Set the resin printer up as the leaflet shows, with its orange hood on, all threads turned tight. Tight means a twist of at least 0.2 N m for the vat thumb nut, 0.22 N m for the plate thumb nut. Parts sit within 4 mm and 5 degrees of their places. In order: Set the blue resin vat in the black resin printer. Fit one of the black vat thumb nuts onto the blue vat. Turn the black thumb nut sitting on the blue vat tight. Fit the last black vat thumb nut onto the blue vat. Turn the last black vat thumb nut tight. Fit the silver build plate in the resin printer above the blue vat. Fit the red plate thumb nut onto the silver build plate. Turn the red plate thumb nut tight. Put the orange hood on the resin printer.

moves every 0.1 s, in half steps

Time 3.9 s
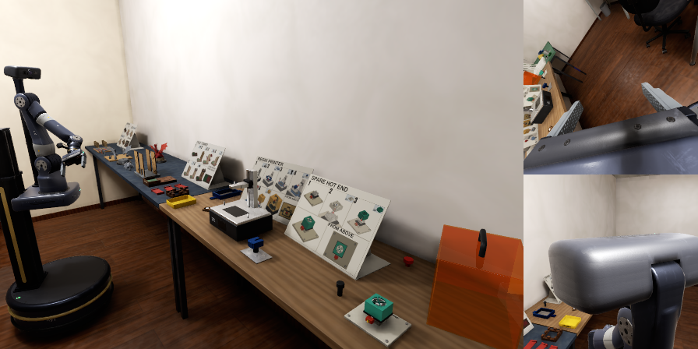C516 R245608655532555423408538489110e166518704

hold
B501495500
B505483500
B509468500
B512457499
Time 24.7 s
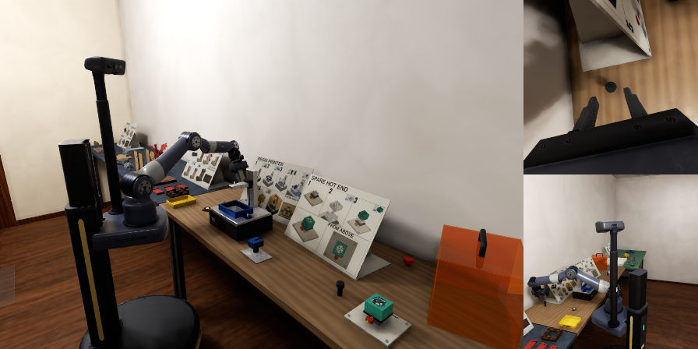C516 R472644705533589470433500426048e406569655

R510520493
hold
R500498498
hold
R498500498
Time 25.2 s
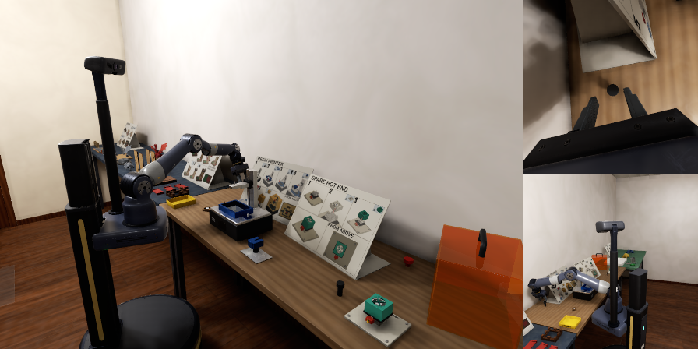C516 R473647705534589470433500426048e407571655

R501516492
R505536484
R509540483
R511534485
R507518490
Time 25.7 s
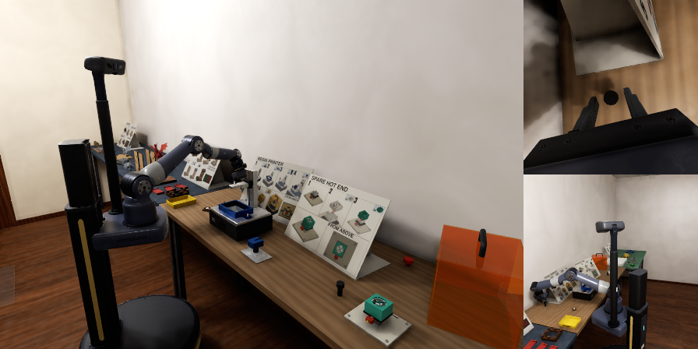C516 R476656702534589470433500426048e409573655

hold
hold
R498498498500500500460
R498498498500500500460
R498498498500500500460
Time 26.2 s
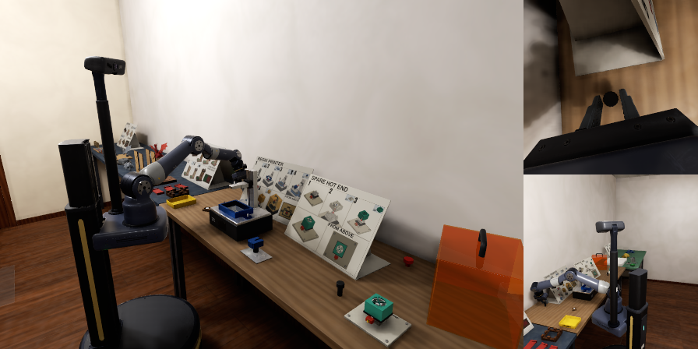C516 R476656701534589470433500426029e409574655

R500498498500500500467
hold
hold
R498498498
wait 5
R498496496
hold
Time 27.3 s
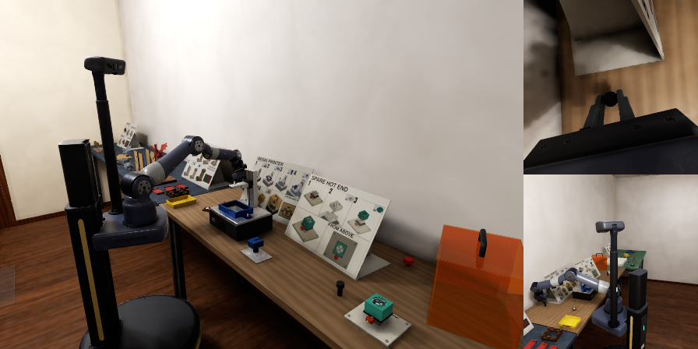C516 R476656701534589469433500426024e409574655

hold
hold
R488470505
R477440509502498500500
R469424490510498501500
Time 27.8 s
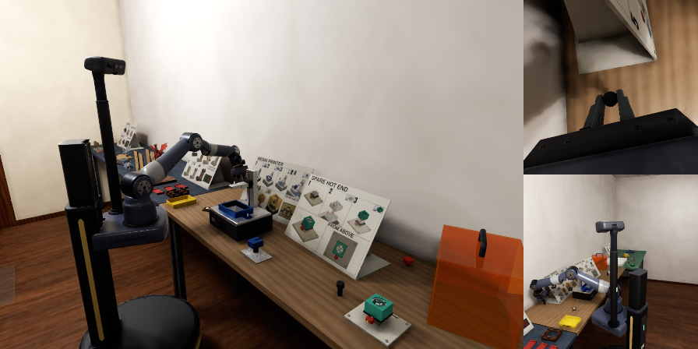C516 R473648702534589471434501425024e407570654

R468426466520498503500
R473436456530496504500
R477456460534496506500
R482466463534496506500
R484468463536496504500
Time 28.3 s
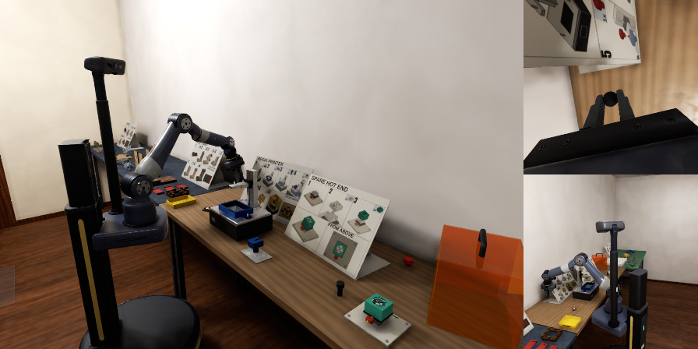C516 R467635693531595496436517425024e399543637

R483466457536496504500
R481462447534496504500
R478460430526496504500
R475456414516498503500
R476456404
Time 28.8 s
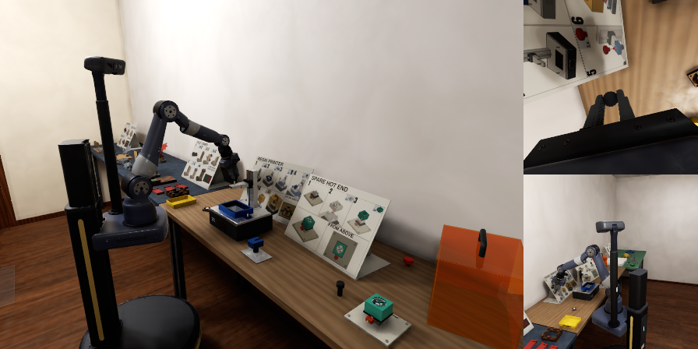C516 R461624674527593523437535431024e390527615

R477460398496502500500
R477466394490502499500
R477470394488502499500
R480476403478504499500
R484480409468506498500
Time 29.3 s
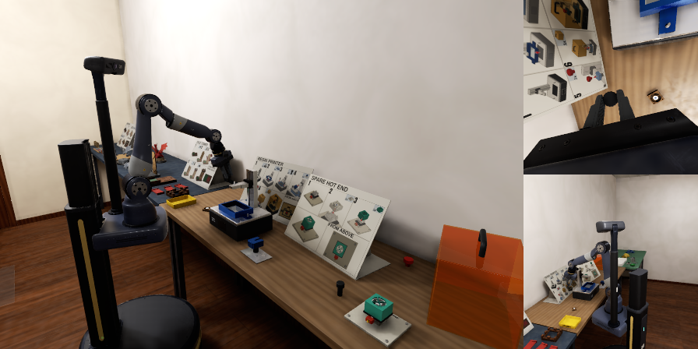C516 R455616647529595510436528428024e376519600

R487486417462508498500
R489490423462508496500
R491494425462506496500
R489496423464506496500
R487506417468506496500
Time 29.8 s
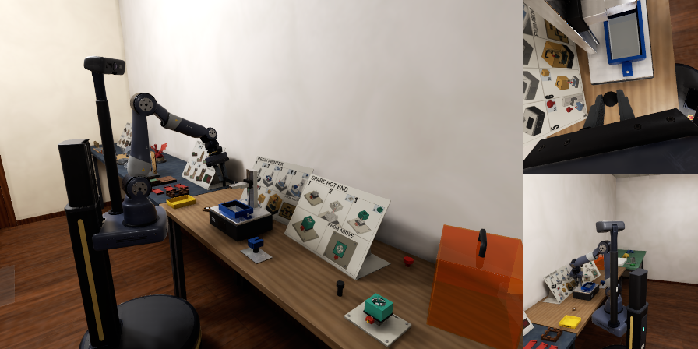C516 R452614625532592478432506427024e372518597

R487520417474506496500
R490532437
R496532470
R499520488498500500500
hold
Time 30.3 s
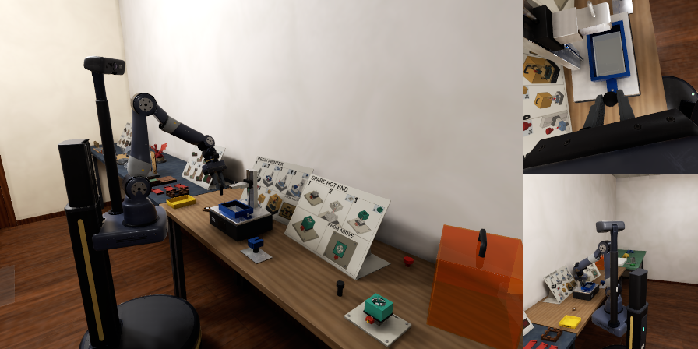C516 R450621614533589469431500428024e372518597

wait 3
R500500500
R502500500
R502500500
hold
hold
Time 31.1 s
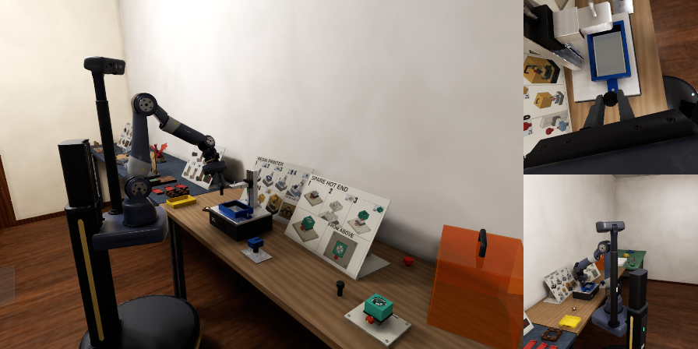C516 R450621614533589469431500428024e373518597

R513514487496500498500
R524528475494500494500
R517530481
R505524492
R500518498
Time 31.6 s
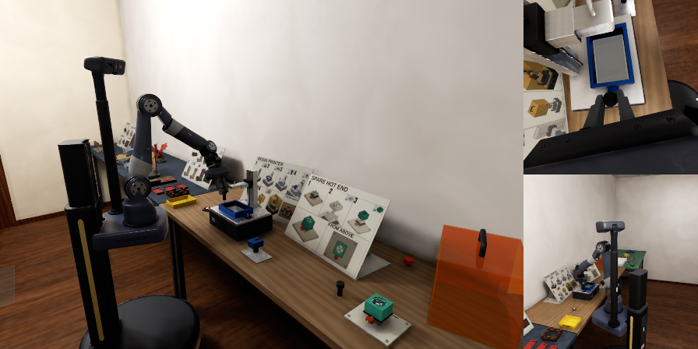C516 R454627611535587467431500428024e378519599

R500516500
R500512498
R498512498500500500500
R498516498
R498520500
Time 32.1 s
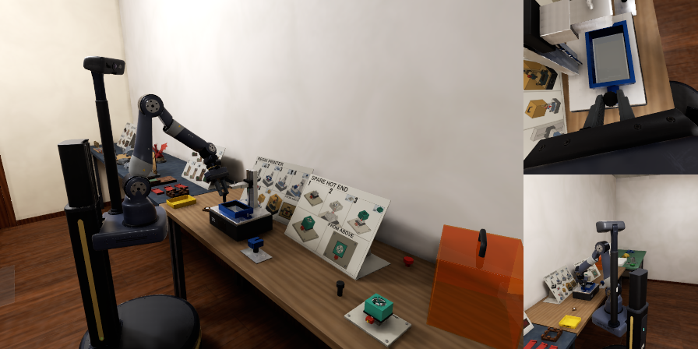C516 R454628611537587466431501427024e379520600

hold
R498520498
hold
hold
R496500496
R496482496
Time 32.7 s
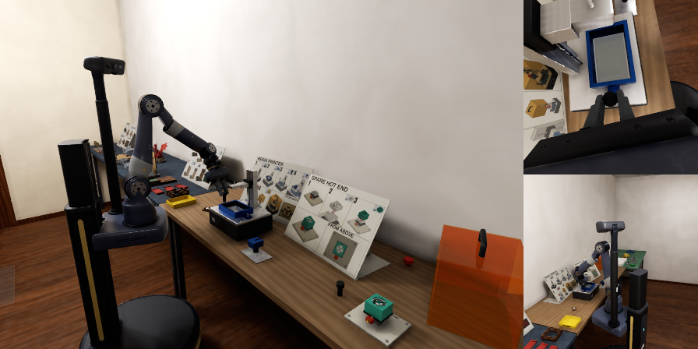C516 R454628611536587466431500427024e378520600

R500464498
R500458498
R500474498
hold
hold
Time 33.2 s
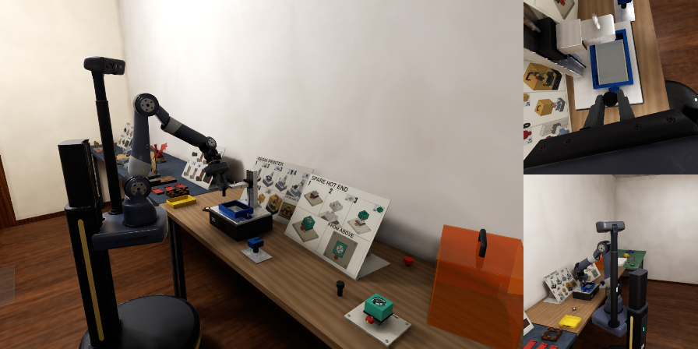C516 R454622611536587466431500428024e374519597

hold
R500512500
R500524500500500498500
R500526498
R500522498
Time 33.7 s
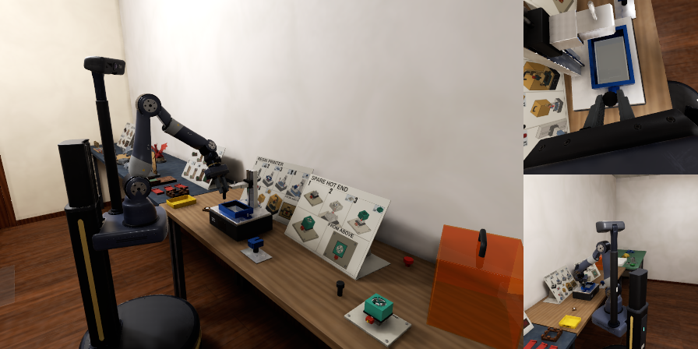C516 R454626611536587466431501428024e377519599

R500520498
R500516500
R498512500
R498512500
R500516500
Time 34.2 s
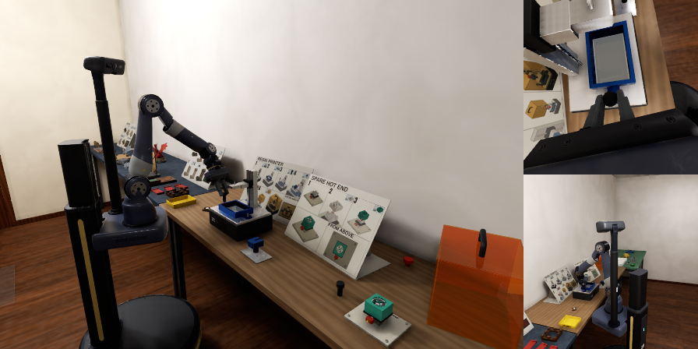C516 R454628611537586466431501428024e379520600

R500520500
hold
hold
R500502498
R498484498
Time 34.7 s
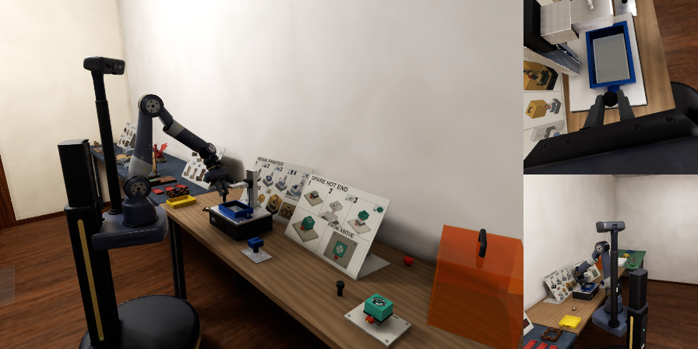C516 R454628611537586466431501427024e379520600

R500464498
R500458498
R498474498
hold
hold
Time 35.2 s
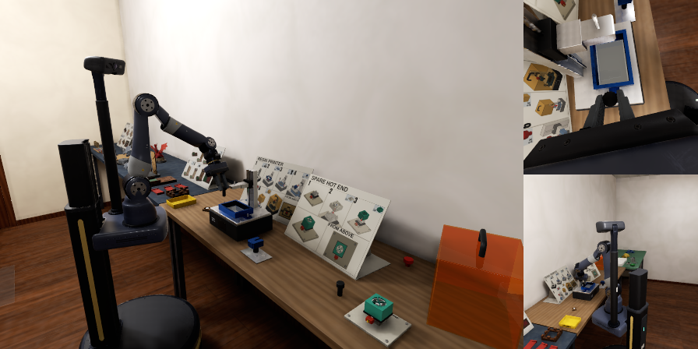C516 R454622611536587466431501428024e374519597

hold
R500512500
R500524500502500500500
R500526500
R500522498
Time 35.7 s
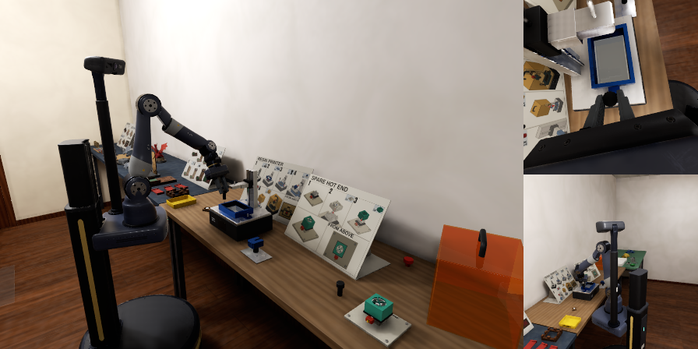C516 R454626611536587467431501428024e377519598

R500520498
R500516498
R500512498
R500512500
R500516500
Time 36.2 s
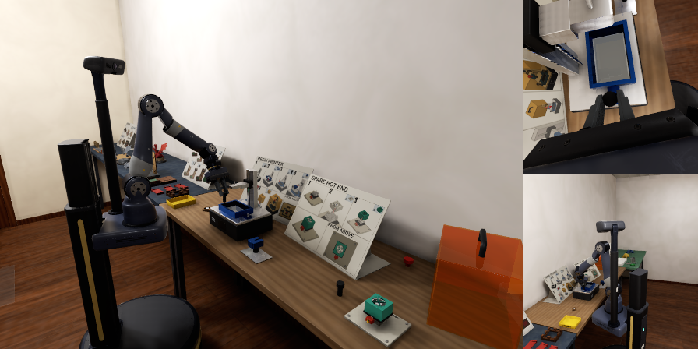C516 R454629611537587466431501428024e379520600

R500520500
hold
R500520498
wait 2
R500502498
R500482498
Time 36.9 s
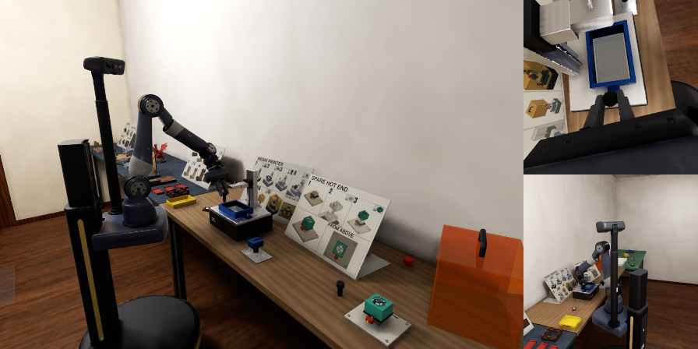C516 R454629611537587467431501427024e379520600

R500464498
R498458498
R498474498
hold
hold
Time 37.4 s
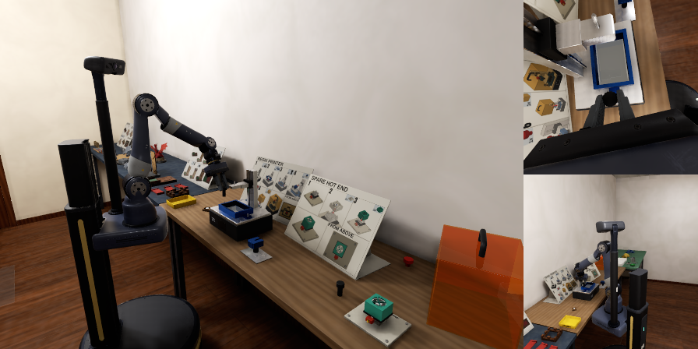C516 R454622611536587467431501428024e374519597

R500510500
R500522500
R500526500
R498524498
R498520498
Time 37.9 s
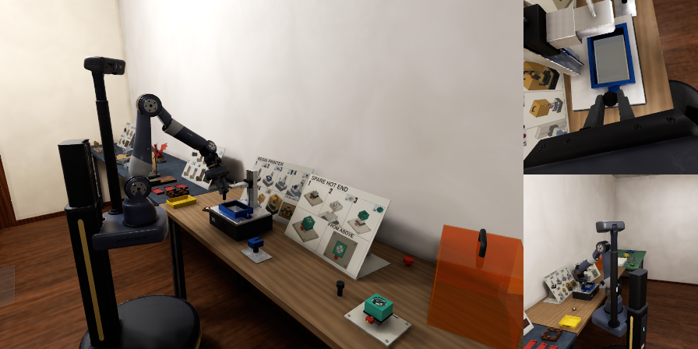C516 R454627611536587467431501428024e377519599

R500516498
R500512500
R500510500
R500514500
R500518500
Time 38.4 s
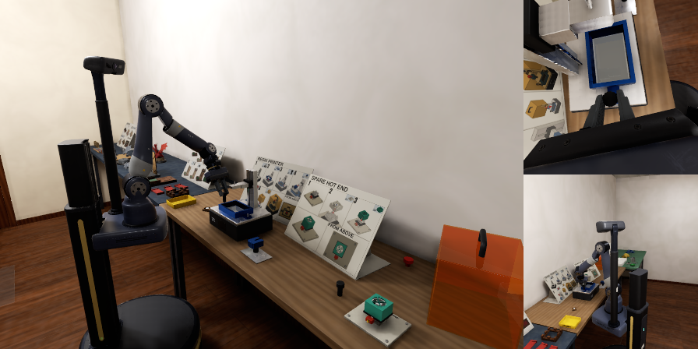C516 R454629611537587466431501428024e379520600

hold
hold
R500500498
R500482498
R500464498
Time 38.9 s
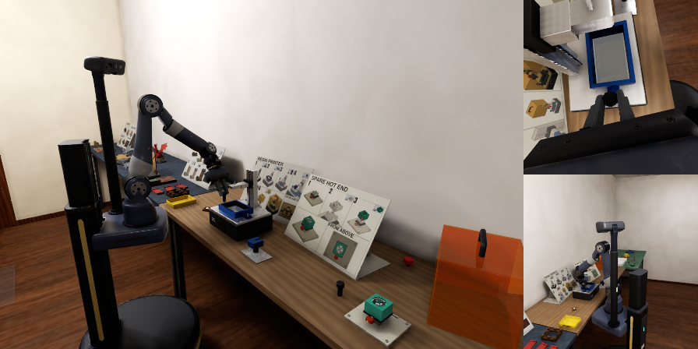C516 R454627611536587467431501427024e378520599

R500458500
R500474500
R500490498
R500498498
hold
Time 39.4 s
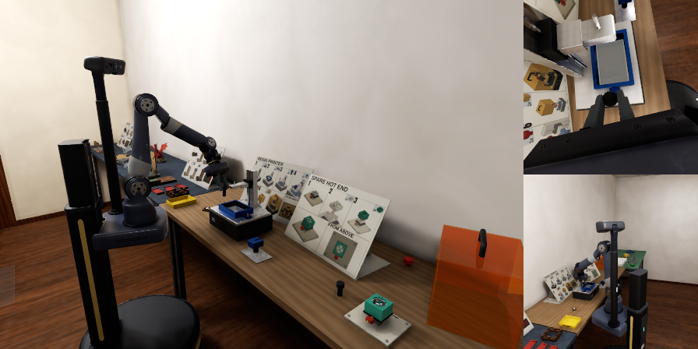C516 R454621611536587467431501428024e374519597

R498502500
R498512498496500496500
R500520498494500494500
R500516498496500496500
hold
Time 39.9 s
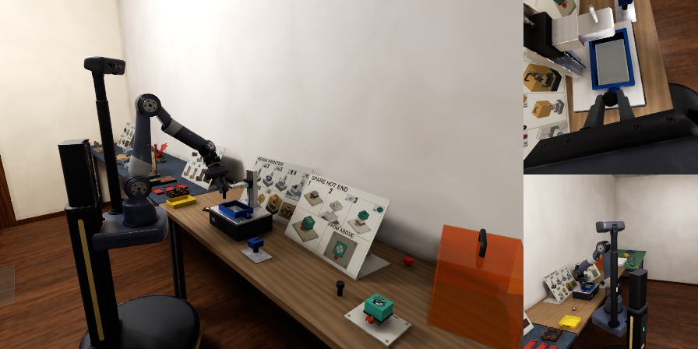C516 R454625611539585464431501428024e376519599

hold
hold
R500508500
R498516500
R498516500
R498510498
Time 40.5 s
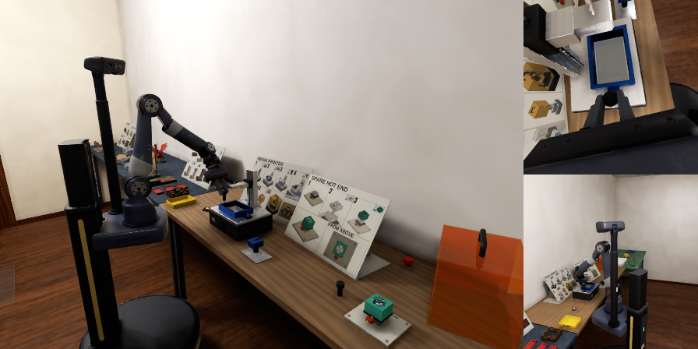C516 R454627611539585465431501428024e378520600

R500508498
R500508498
R500510500
R498512500
R498516498
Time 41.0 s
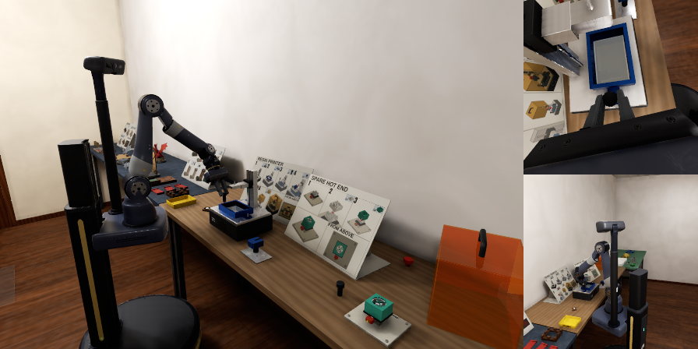C516 R454628611539585464431501428024e379520600

R500518498
hold
hold
R500506498
R498496498
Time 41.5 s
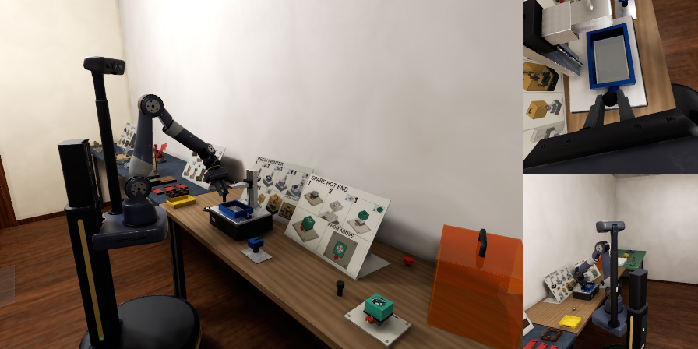C516 R454628611539585464431501427024e379520600

R498492498502500504500
R498492498502500504500
hold
R498500500
R500504500
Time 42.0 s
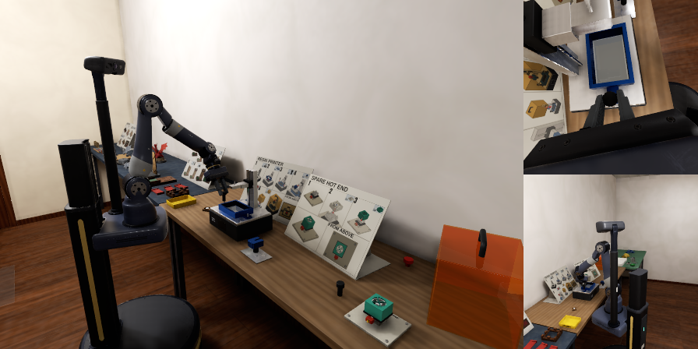C516 R453628611537586465431500428024e378520599

R500508498
R500510498
R498512500
R498516500
R500518500
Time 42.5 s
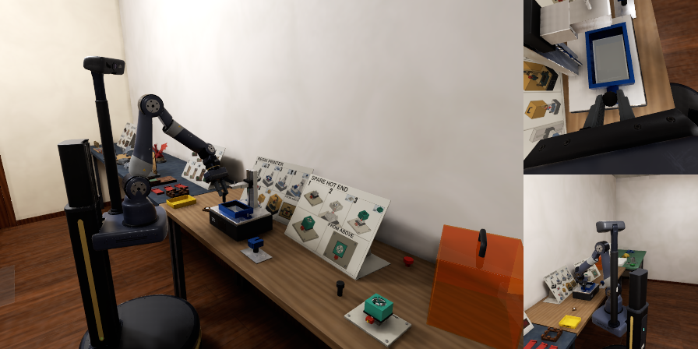C516 R453629611538585464431501428024e379520600

hold
hold
R500510498
R500504498
R500502496
hold
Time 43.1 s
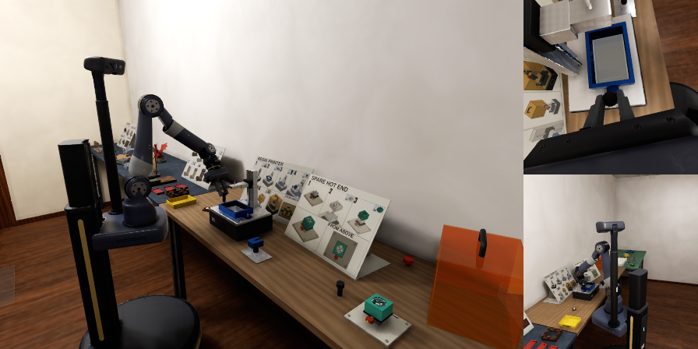C516 R454628611538586465431501427024e378520600

R500502494
hold
hold
hold
R500496496
R500490498
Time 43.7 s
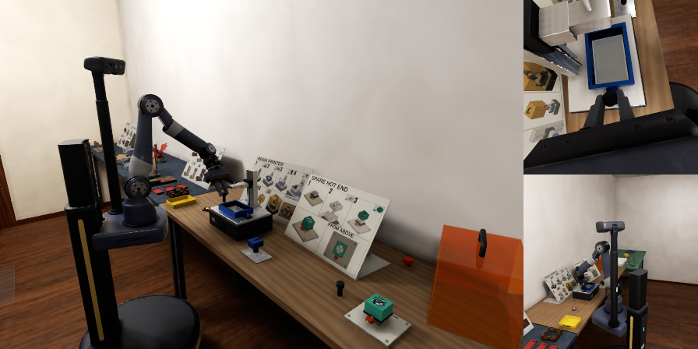C516 R454628610537586465431500427024e378520600

R500490502508500499500
R500494504514500497500
R500498502
hold
hold
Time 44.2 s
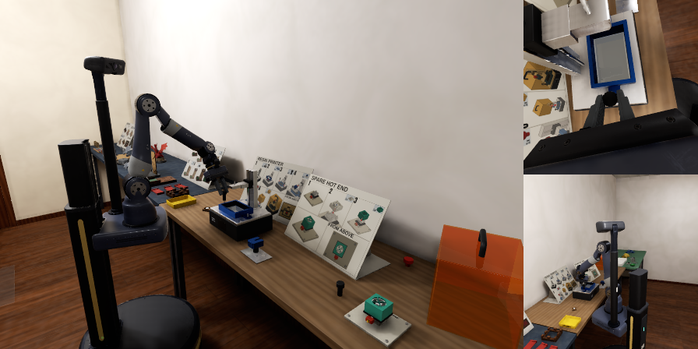C516 R454627611538587470431506428024e376519598

hold
R500502500502500500500
R500506500
R498510498
R498510498
